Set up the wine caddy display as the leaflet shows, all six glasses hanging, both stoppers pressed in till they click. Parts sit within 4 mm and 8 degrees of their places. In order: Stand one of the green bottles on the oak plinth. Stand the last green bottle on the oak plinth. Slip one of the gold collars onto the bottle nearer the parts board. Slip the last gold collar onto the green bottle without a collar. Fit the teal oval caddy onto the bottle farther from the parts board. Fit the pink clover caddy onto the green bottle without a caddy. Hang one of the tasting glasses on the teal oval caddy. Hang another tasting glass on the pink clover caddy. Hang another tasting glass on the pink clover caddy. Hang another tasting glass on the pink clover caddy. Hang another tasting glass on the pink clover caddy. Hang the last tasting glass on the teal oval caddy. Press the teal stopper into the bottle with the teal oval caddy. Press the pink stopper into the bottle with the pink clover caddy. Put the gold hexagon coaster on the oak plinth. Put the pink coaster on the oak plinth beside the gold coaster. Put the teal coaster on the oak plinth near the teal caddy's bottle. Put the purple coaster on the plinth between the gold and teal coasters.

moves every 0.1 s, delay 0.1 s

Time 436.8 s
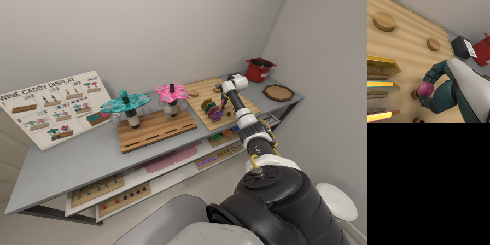C547 R574634425501600501509499600029t515525624i524568625m506569625r490542556l478542551e569594319 E465545

R463453490
R459455489
R457458489
R453461488
R451463488
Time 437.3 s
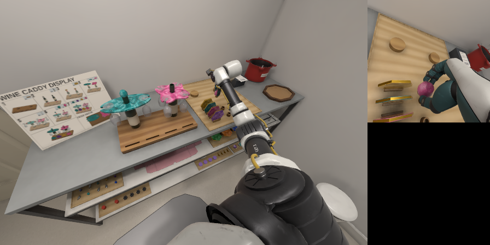C547 R556613421501600501509499600029t515525624i524568625m506569625r490542556l478542551e565594322 E465545

R450467487
R450468487
R449469488
R448469488
R448470488
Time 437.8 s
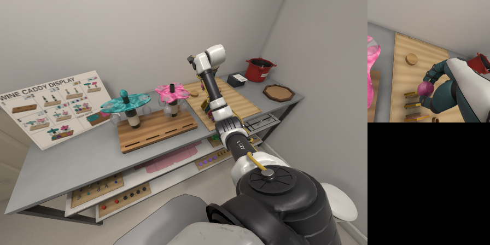C547 R529595415500600501510499600029t515525624i524568625m506569625r490542556l478542551e539594328 E465545

R448471487
R447473487
R447476487
R450482488
R455490489
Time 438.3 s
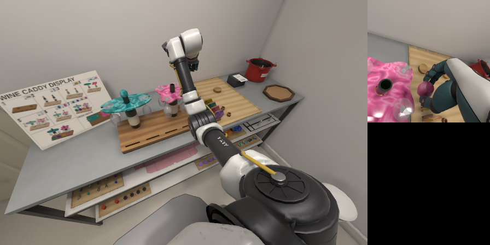C547 R505584410501600500510500600029t515525624i524568625m506569625r490542556l478542551e518589329 E465545

R462496491
R470499493
R481499495
R491499496
hold
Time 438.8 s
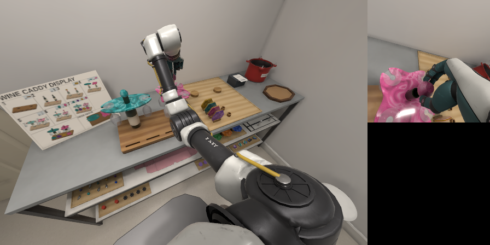C547 R488582407501600500509500600029t515525624i524568625m506569625r490542556l478542551e504586326 E465545

hold
hold
R500499499
R500502499
R500504498
R500505498
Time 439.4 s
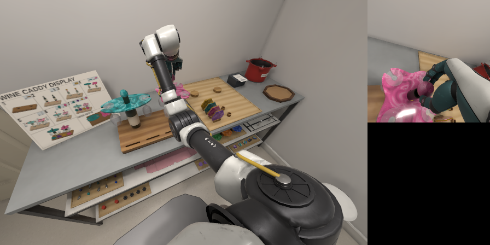C547 R487583407501600500509500600029t515525624i524568625m506569625r490542556l478542551e503587325 E465545

R500504498
R500504498
R500504499t503521494i498489497m500489496r500501500
R500504499
R500504498
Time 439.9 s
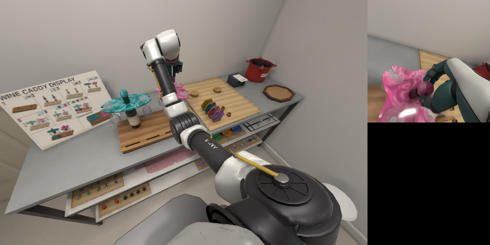C547 R488586407501600500509500600029t515525624i524568625m506569625r490542556l478542551e504589325 E465545

R499505498
R499505498
R499505498
R500504498
hold
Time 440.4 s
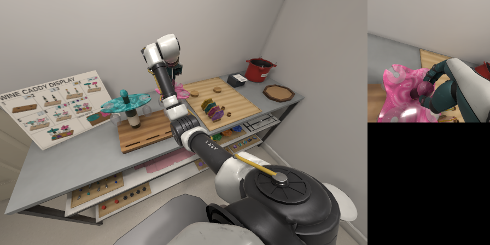C547 R488589407501600500509500600029t516525624i524568625m507568625r490543556l478542551e505591324 E465545

hold
R499499499
hold
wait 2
R500500498t503530489i498485495m499485494
R500503498t503536486i498482494m499483493
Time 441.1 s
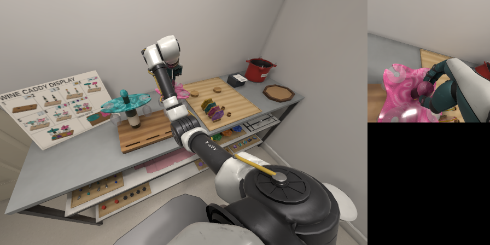C547 R488590407501600500509499600029t516525624i524568625m507568625r490543556l478542551e505591324 E465545

R500505498t504538485i497480493m499481492
R499507499
R499509499
R499511499
R499514499
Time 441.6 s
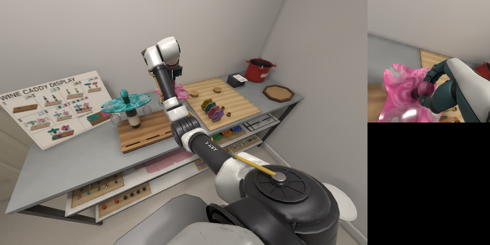C547 R487590407500600502509498600028t515525624i523567625m507568624r490543556l478542551e505592324 E465545

R499516499t504539483i499481494m499482493
R499518499
R499519499
R499500501500500500500
R498500500498499500500
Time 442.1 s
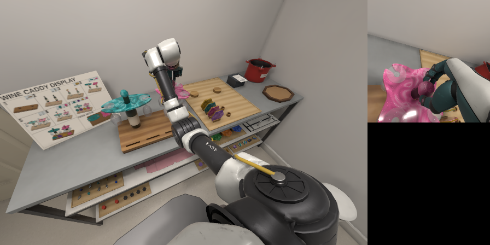C547 R488591408500600503510497599027t516525624i525567625m506568624r490543556l478542551e505593325 E465545

hold
R499501498
R499501497500500499500
hold
hold
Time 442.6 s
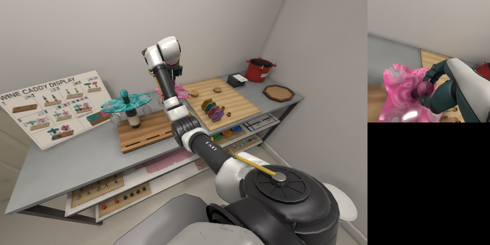C547 R488590407500600501509499600027t516525624i525567625m506568624r490543556l478542551e505592324 E465545

R500500498499499500500
R500499498
R500498498499500500500
R499497498
R499496498
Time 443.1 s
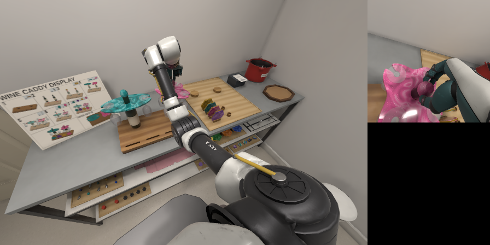C547 R488590407500600501509499600027t516525624i525567625m506568624r490543556l478542551e505592324 E465545

hold
hold
Rt502525492i498489497m499489496
Rt500504499i500498499m500498499
Rt500498500i500502500m500502500
Rt500497500i500504500m500504500
